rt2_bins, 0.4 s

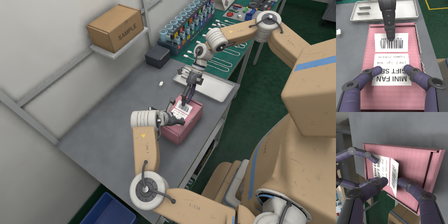R 472 -75 922, 0 65 -76, 0 -76 -65, 16, tips 0 -15 145, 0 17 147. L 473 4 907, 2 -66 -75, -100 0 -3, 40, tips 0 30 147, 0 -26 146. Base. Camera 179 406 1644, 37 -45 -81, -82 -56 -7

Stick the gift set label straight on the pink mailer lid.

0 128 127 128 128 128 128 229 128 128 128 128 127 128 128 127 128 128 128 128 164 128 126 128 128 127 128 128 128 128
